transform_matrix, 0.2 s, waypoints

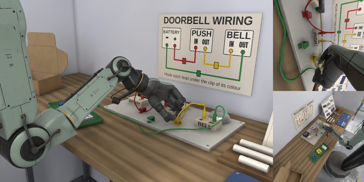R 555 -131 50, 9 -73 -67, 99 13 0, 9, tips 22 36 128, 24 76 130, 8 53 89, -14 48 79. Camera -110 -547 377, 71 65 -29, 67 -74 0
matrix: -0.088 0.992 0.093 0.555 0.666 0.128 -0.735 -0.131 -0.741 -0.002 -0.672 0.050; gripper: 0.009; thumb: 0.022 0.036 0.128; index: 0.024 0.076 0.130; middle: 0.008 0.053 0.089; ring: -0.014 0.048 0.079

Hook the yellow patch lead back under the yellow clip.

matrix: -0.088 0.992 0.094 0.555 0.666 0.129 -0.735 -0.138 -0.741 -0.002 -0.672 0.043; index: 0.024 0.074 0.130; middle: 0.008 0.052 0.088; ring: -0.013 0.048 0.079
